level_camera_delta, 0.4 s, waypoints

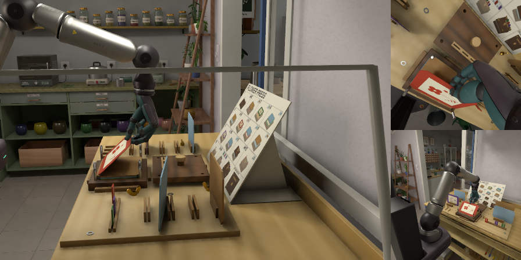R -193 292 1158, -66 75 -11, 74 67 7, 0, tips 15 42 124, 24 53 126, 6 54 125, -10 42 56, -22 42 51. Base. Camera 427, 0 23 97, 100 1 0

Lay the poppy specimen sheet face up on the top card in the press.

R522552502500500500501t501511497i498494498m499495498r500500500l500500500
